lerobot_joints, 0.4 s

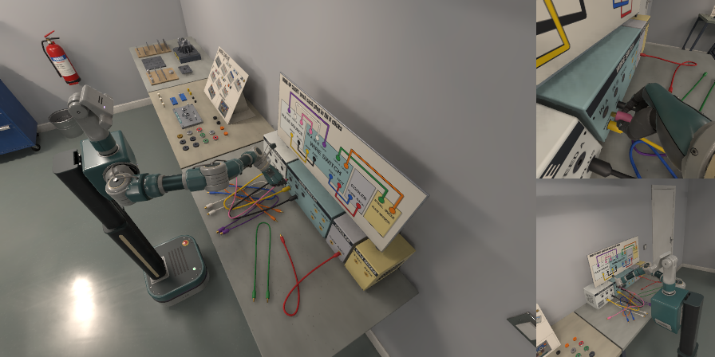R joints 98 24 -125 69 -121 74 -21, 739 -229 977, 54 1 -84, 2 -100 0, 6, tips 16 32 124, 16 60 125, 7 46 62, -10 43 56, -22 42 51. Torso joints 741. Base. Camera 259 -932 1979, 31 57 -76, 88 -48 1
{"j1.pos": 97.7, "j2.pos": 24.3, "j3.pos": -124.9, "j4.pos": 69.5, "j5.pos": -121.4, "j6.pos": 73.8, "j7.pos": -21.4, "grip.pos": 6, "thumb_x.pos": 15.8, "thumb_y.pos": 32.3, "thumb_z.pos": 123.8, "index_x.pos": 15.6, "index_y.pos": 60.0, "index_z.pos": 124.9, "middle_x.pos": 6.7, "middle_y.pos": 45.7, "middle_z.pos": 62.1, "ring_x.pos": -10.1, "ring_y.pos": 43.0, "ring_z.pos": 55.9, "little_x.pos": -21.8, "little_y.pos": 42.0, "little_z.pos": 50.8, "t1.pos": 740.8, "forward.pos": 0.0, "left.pos": 0.0, "turn_left.pos": 0.0}

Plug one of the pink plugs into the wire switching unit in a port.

{"j1.pos": 97.6, "j2.pos": 24.1, "j3.pos": -124.8, "j4.pos": 69.0, "j5.pos": -121.6, "j6.pos": 73.5, "j7.pos": -21.5, "grip.pos": 0, "thumb_x.pos": 19.2, "thumb_y.pos": 52.2, "thumb_z.pos": 116.8, "index_x.pos": 18.6, "index_y.pos": 39.9, "index_z.pos": 116.9, "middle_x.pos": 6.7, "middle_y.pos": 45.7, "middle_z.pos": 61.1, "ring_x.pos": -10.1, "ring_y.pos": 44.0, "ring_z.pos": 54.9, "little_x.pos": -21.8, "little_y.pos": 42.0, "little_z.pos": 49.8, "t1.pos": 740.8, "forward.pos": -0.1, "left.pos": 0.0, "turn_left.pos": 0.0}
